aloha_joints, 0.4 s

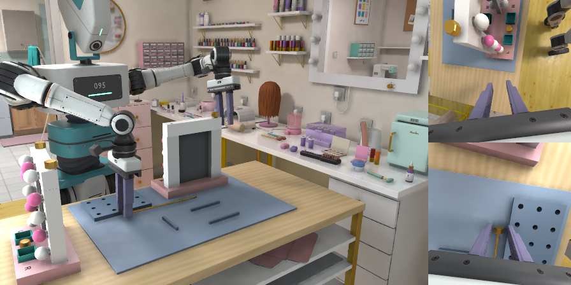R joints 107 28 -125 83 -71 69 -29, 525 -199 30, -2 -4 -100, -97 26 1, 39. L joints 112 61 -96 97 -78 87 125, 504 307 205, 21 -14 -97, -98 1 -21, 33. Torso joints 363. Base. Camera 1338 -791 503, -61 75 -27, 78 63 1
[1.956, 1.068, -1.674, 1.701, -1.368, 1.526, 2.185, 0.26, 1.873, 0.493, -2.181, 1.443, -1.238, 1.207, -0.508, 0.30, 0.363, 0.000, 0.000, 0.000]

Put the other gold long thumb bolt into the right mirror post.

[1.954, 1.061, -1.675, 1.691, -1.368, 1.526, 2.182, 0.26, 1.850, 0.487, -2.184, 1.428, -1.245, 1.193, -0.514, 0.00, 0.363, 0.000, 0.000, 0.000]
